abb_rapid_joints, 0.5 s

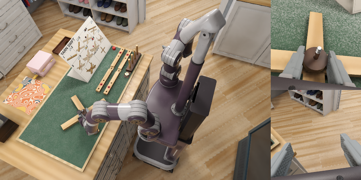R joints 104 -12 56 124 -67 -55 -172, 154 -510 153, 63 -60 -50, -66 -75 7, 94. L joints 20 23 57 84 -65 -50 -163, 529 196 51, 70 -48 -53, -57 -82 -1, 44. Torso joints 756. Base. Camera -36 528 1214, 22 -46 -86, -92 -39 -3
T_ROB_R: MoveAbsJ [103.9,-11.6,56.5,123.6,-66.7,-55.0,-172.1], vmax, fine, tool0;
T_ROB_R: g_MoveTo 94.0;
T_ROB_L: MoveAbsJ [20.3,22.9,57.0,83.7,-65.3,-50.1,-163.1], vmax, fine, tool0;
T_ROB_L: g_MoveTo 44.4;
Set_torso [755.8];
Set_base [0.0,0.0,0.0];

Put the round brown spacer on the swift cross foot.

T_ROB_R: MoveAbsJ [103.9,-11.6,56.5,123.5,-66.8,-55.0,-172.1], vmax, fine, tool0;
T_ROB_L: MoveAbsJ [20.8,20.9,56.6,85.5,-66.3,-49.9,-162.1], vmax, fine, tool0;
T_ROB_L: g_MoveTo 64.4;
